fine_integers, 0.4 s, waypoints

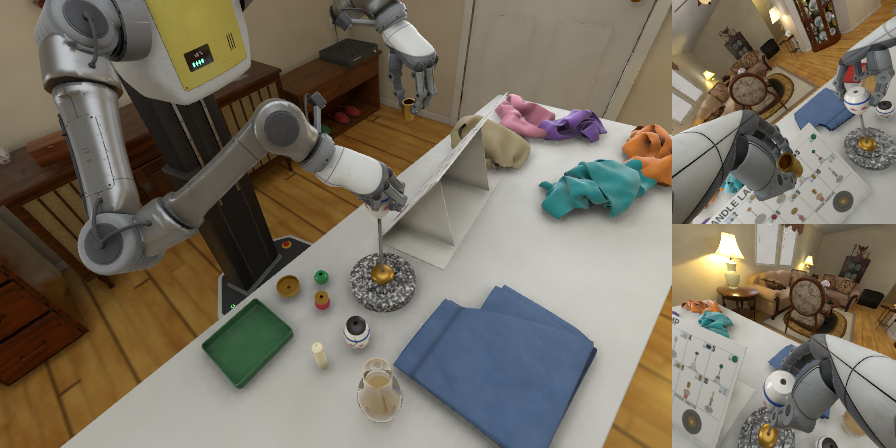R 615 -128 1065, 0 41 -91, 100 0 0, 48, tips 13 17 134, 26 81 135, 7 82 135, -11 46 60. L 586 84 1145, 0 0 -100, -96 30 0, 20, tips 16 -33 133, 26 -70 135, 7 -68 135, -11 -47 60. Camera 848 -564 1492, -44 56 -70, 85 51 -12
61466,-12846,106529,-19881,-19942,-4218,4797,1314,1744,13398,2582,8145,13518,650,8176,13542,-1085,4624,6018,58598,8376,114455,-18630,25267,8,2029,1566,-3252,13337,2613,-7041,13459,739,-6762,13495,-1093,-4681,6026

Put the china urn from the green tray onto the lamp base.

61427,-12852,105278,-20014,-20036,-3882,3331,1314,3643,13098,2478,7304,13437,699,7255,13315,-1081,4546,6076,58594,8393,114477,-18628,25271,-4,559,862,-5141,12661,2374,-5886,13129,703,-6139,13235,-1092,-4689,6028
